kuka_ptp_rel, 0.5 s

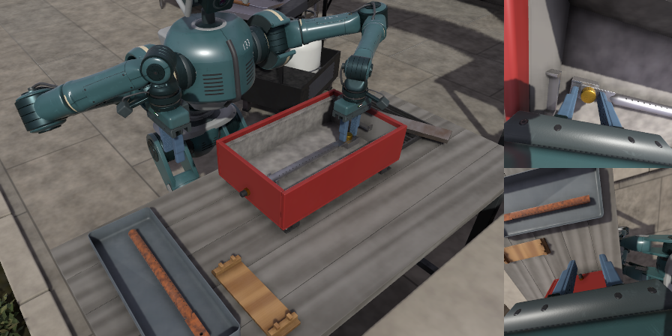R joints 123 71 -92 117 -66 111 -40, 343 -314 223, 1 1 -100, -100 1 -1, 42. L joints 109 52 -106 115 -80 84 -118, 409 211 78, -1 0 -100, 3 -100 0, 36. Torso joints 277. Base. Camera 1074 -653 799, -62 47 -62, 62 79 -2

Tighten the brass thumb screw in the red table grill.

R: PTP_REL {A1 -0.04, A2 0.00, A3 -0.02, A4 0.04, A5 -0.03, A6 -0.05, A7 0.02}
L: PTP_REL {A1 2.81, A2 -0.61, A3 -3.46, A4 -0.02, A5 1.07, A6 -1.77, A7 58.49}
